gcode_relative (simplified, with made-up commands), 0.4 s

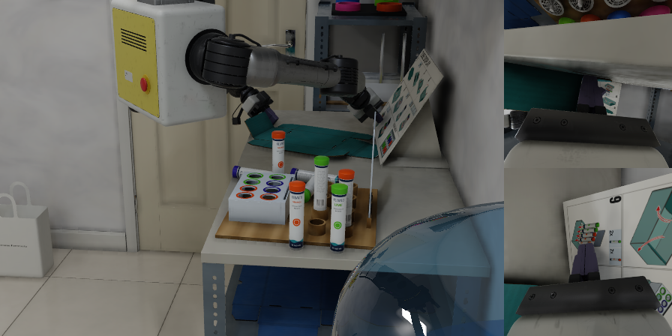R 754 47 918, 76 8 -64, 62 -36 69, 0. L 506 286 886, 34 -71 -62, 90 43 0, 0. Base. Camera -743 -1606 1528, 49 80 -34, 85 -53 0

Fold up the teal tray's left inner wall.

T1 G91 G1 X0.5 Y0.2 Z0.2 A0.0 B0.0 C0.0 S5.0
